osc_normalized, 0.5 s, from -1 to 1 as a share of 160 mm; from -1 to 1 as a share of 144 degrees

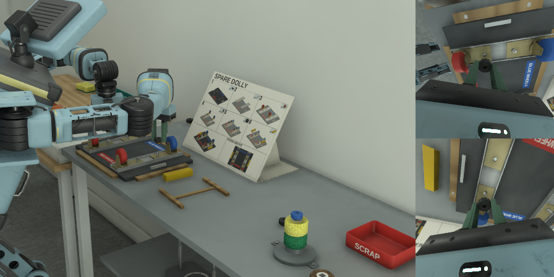R 543 40 91, -1 -1 -100, -69 72 0, 28. L 406 210 91, -1 0 -100, 99 -12 -1, 27. Base. Camera -17 -1820 809, 35 87 -35, 93 -37 0

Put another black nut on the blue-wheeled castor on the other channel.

[-0.040, -0.017, -0.046, 0.000, 0.000, 0.000, 1.00, -0.009, 0.041, -0.051, 0.000, 0.000, 0.000, 1.00, 0.000, 0.000, 0.000]
